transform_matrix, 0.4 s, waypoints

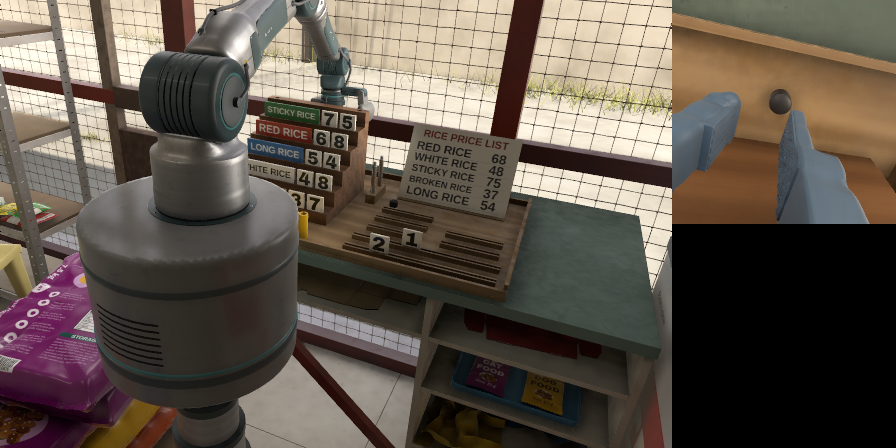R 725 76 79, -5 -5 -100, -7 -100 6, 33. Base. Camera -620 -513 594, 82 34 -45, 41 -91 5
matrix: 0.996 -0.071 -0.050 0.725 -0.073 -0.996 -0.054 0.076 -0.046 0.058 -0.997 0.079; gripper: 0.033
base: 0.000 0.000 0.000

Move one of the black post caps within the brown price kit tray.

matrix: 0.996 -0.069 -0.063 0.724 -0.074 -0.995 -0.070 0.063 -0.057 0.075 -0.996 0.063
